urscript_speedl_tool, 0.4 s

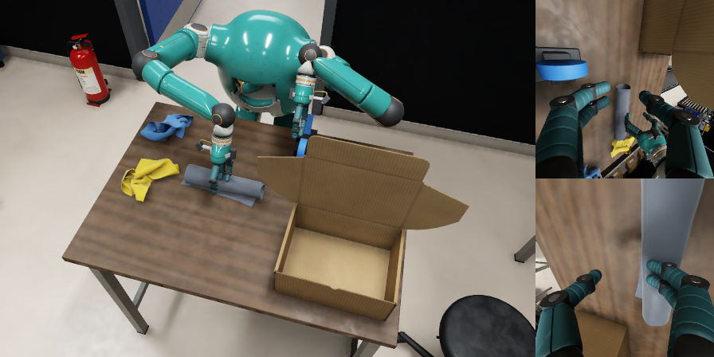R -145 1105 802, -10 93 -35, 28 36 89, 62, tips 0 -41 145, 12 38 146, -12 38 146. L 96 993 915, -15 78 -61, -20 -62 -75, 40, tips 0 29 146, 12 -28 147, -12 -28 147. Base. Camera 1184, 1 80 60, 100 -1 0

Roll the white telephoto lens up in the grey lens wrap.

speedl(in_tool([-0.002, -0.018, 0.018, 0.00, 0.00, 0.00]), a=5) # right
rq_move(122) # right
set_thumb([0.000, 0.000, 0.000]) # right
set_index([0.000, 0.006, 0.001]) # right
set_middle([0.000, 0.001, 0.002]) # right
speedl(in_tool([0.000, 0.000, 0.000, 0.00, 0.00, 0.00]), a=5) # left
rq_move(175) # left
set_thumb([0.000, 0.000, 0.000]) # left
set_index([0.000, 0.000, 0.000]) # left
set_middle([0.000, 0.000, 0.000]) # left
set_base([0.000, 0.000, 0.000])
